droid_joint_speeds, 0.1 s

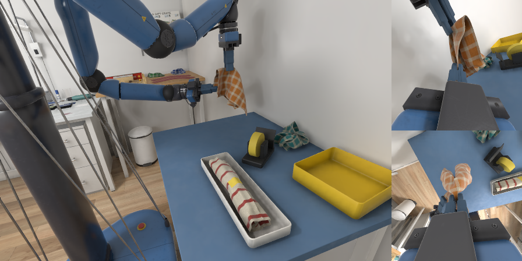R joints -29 43 72 0 -115 34, 586 61 282, 0 0 -100, -9 -100 0, 8. L joints 4 -10 87 115 -39 -158, 546 118 195, 85 -52 9, -35 -68 -64, 2. Torso joints 761. Base. Camera 275 -688 397, 18 89 -42, 97 -24 -10

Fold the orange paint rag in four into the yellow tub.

[0.00, 0.00, 0.01, 0.00, -0.01, 0.00, 0.94, 0.06, -0.15, 0.44, -0.73, 0.23, 0.30, 1.00, 0.000, 0.000, 0.000, 0.00]
